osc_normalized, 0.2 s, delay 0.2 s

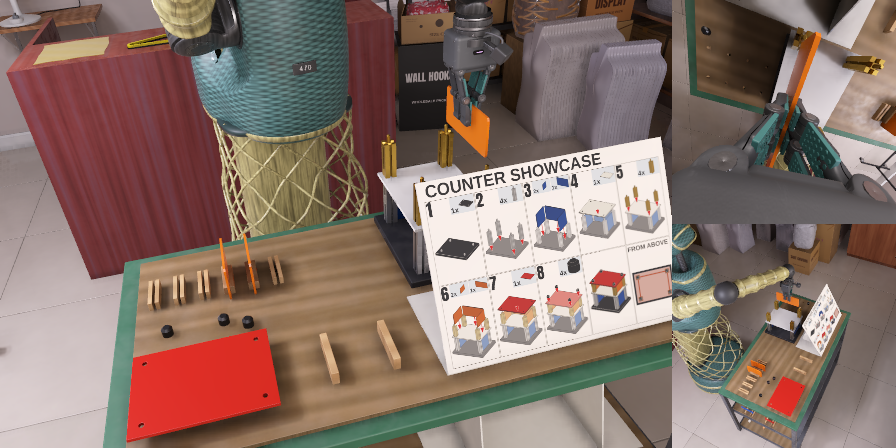R 673 139 1069, -2 0 -100, -15 -99 0, 3. Camera 1474 -425 1491, -78 29 -56, 39 92 -8

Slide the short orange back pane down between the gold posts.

[0.002, 0.001, -0.049, -0.016, -0.010, -0.006, 1.00]
